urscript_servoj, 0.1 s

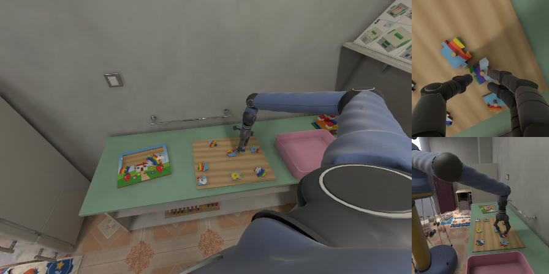R joints 59 72 -83 90 -67 -9 165, 635 -649 58, 0 1 -100, 51 -86 0, 32, tips 0 -28 176, 15 27 178, -15 26 178. Torso joints 823. Base. Head -31 45. Camera 125 -52 901, 60 -36 -71, -51 -86 0
servoj([1.0342, 1.2546, -1.4434, 1.5742, -1.1775, -0.1628, 2.8873])
rq_move(202)
set_thumb([0.000, -0.028, 0.176])
set_index([0.015, 0.027, 0.178])
set_middle([-0.015, 0.026, 0.178])
set_torso([0.823])
set_base([0.000, 0.000, 0.0000])
set_head([-0.5370, 0.7863])

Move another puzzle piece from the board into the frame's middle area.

servoj([1.0316, 1.2524, -1.4437, 1.5692, -1.1742, -0.1625, 2.8841])
rq_move(213)
set_thumb([0.000, -0.023, 0.176])
set_index([0.015, 0.022, 0.178])
set_middle([-0.015, 0.023, 0.178])
set_base([0.000, 0.000, -0.0004])
